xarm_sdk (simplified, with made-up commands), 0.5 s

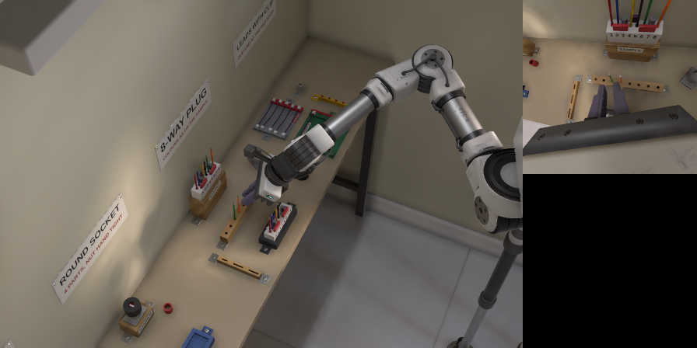R 808 -92 121, 59 1 -81, 1 -100 -1, 13. Camera 596 929 1534, 10 -61 -79, -99 -13 -3
arm.set_servo_cartesian([807.5, -92.1, 120.6, -179.6, -36.0, 0.5])
arm.set_gripper_position(99)

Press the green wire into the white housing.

arm.set_servo_cartesian([819.4, -90.5, 101.1, -179.6, -36.0, -4.5])
